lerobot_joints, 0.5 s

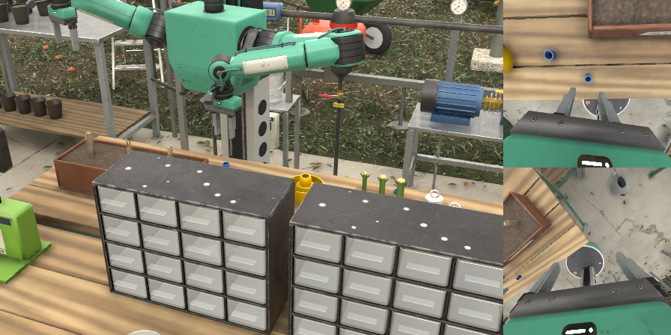R joints 129 51 -100 103 -61 104 -111, 508 -271 358, -1 0 -100, -25 -97 0, 110. L joints 126 66 -124 131 100 -81 60, 425 303 137, 0 1 -100, 0 -100 -1, 45. Torso joints 603. Base. Camera 1763 1314 909, -73 -50 -47, -55 83 -2
{"right_j1.pos": 128.7, "right_j2.pos": 50.9, "right_j3.pos": -99.8, "right_j4.pos": 103.2, "right_j5.pos": -61.2, "right_j6.pos": 104.3, "right_j7.pos": -111.5, "right_grip.pos": 100, "left_j1.pos": 126.5, "left_j2.pos": 65.9, "left_j3.pos": -123.6, "left_j4.pos": 130.8, "left_j5.pos": 100.5, "left_j6.pos": -81.5, "left_j7.pos": 60.0, "left_grip.pos": 41, "t1.pos": 602.8, "forward.pos": 0.0, "left.pos": 0.0, "turn_left.pos": 0.0}

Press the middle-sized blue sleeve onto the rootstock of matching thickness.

{"right_j1.pos": 128.8, "right_j2.pos": 51.2, "right_j3.pos": -99.8, "right_j4.pos": 103.2, "right_j5.pos": -61.4, "right_j6.pos": 104.7, "right_j7.pos": -111.7, "right_grip.pos": 100, "left_j1.pos": 115.8, "left_j2.pos": 65.8, "left_j3.pos": -123.2, "left_j4.pos": 132.0, "left_j5.pos": 90.9, "left_j6.pos": -76.4, "left_j7.pos": 63.1, "left_grip.pos": 41, "t1.pos": 602.9, "forward.pos": -0.1, "left.pos": 0.1, "turn_left.pos": 0.0}
